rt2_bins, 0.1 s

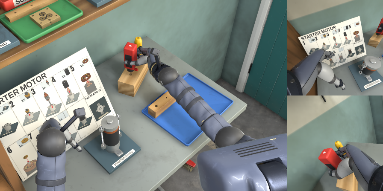R 859 -180 166, 72 60 -36, 64 -77 -1, 43, tips 15 16 125, 21 74 126, 4 74 125, -12 75 122, -28 78 110. L 595 182 208, 9 -38 -92, -97 -24 0, 96, tips 15 12 123, 21 -106 124, 4 -106 125, -13 -107 122, -28 -104 102. Base. Camera -82 304 1145, 57 -33 -75, -49 -87 1

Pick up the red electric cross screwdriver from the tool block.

0 128 128 128 128 128 128 161 128 128 128 128 127 128 128 127 128 128 127 128 128 127 128 128 128 128 128 128 128 0 128 128 128 128 128 128 128 128 128 128 128 128 128 128 128 128 128 128
